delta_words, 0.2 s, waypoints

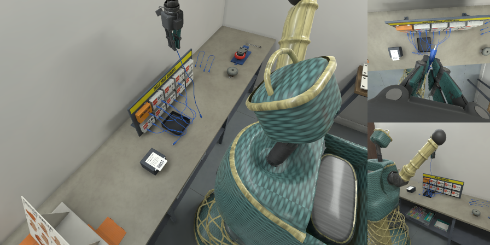R -64 481 813, -3 100 5, 80 -1 60, 11. Base. Camera 1912, -3 81 59, 100 4 0

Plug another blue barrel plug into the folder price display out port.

R right 1 away 2 tipaway 0 close 11 B500500500
